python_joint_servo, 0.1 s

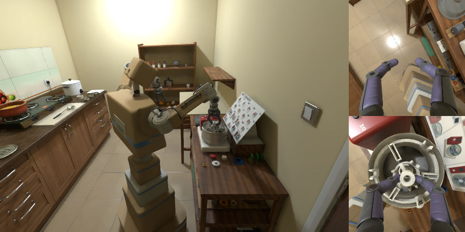R joints 117 11 -129 70 -54 24 -139, 554 -184 206, 24 8 -97, 38 -92 2, 24, tips 0 -19 145, 0 21 146. L joints 142 42 -124 123 -76 11 -82, 401 339 282, 31 14 -94, 42 -91 0, 38, tips 0 27 146, 0 -27 146. Torso joints 479. Base. Camera -362 -916 822, 53 73 -43, 80 -60 -4
right.servo_j([2.039, 0.185, -2.245, 1.214, -0.947, 0.425, -2.425])
right.gripper.move(0.024)
right.move_thumb(0.000, -0.019, 0.145)
right.move_index(0.000, 0.021, 0.146)
left.servo_j([2.477, 0.742, -2.163, 2.148, -1.329, 0.195, -1.431])
left.gripper.move(0.038)
left.move_thumb(0.000, 0.027, 0.146)
left.move_index(0.000, -0.027, 0.146)
torso.move(0.479)
base.move(0.000, 0.000, 0.000)

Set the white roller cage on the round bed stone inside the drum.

right.servo_j([2.017, 0.186, -2.248, 1.213, -0.933, 0.406, -2.423])
right.gripper.move(0.009)
right.move_thumb(0.000, 0.023, 0.116)
right.move_index(0.000, -0.036, 0.095)
left.move_index(0.000, -0.028, 0.146)
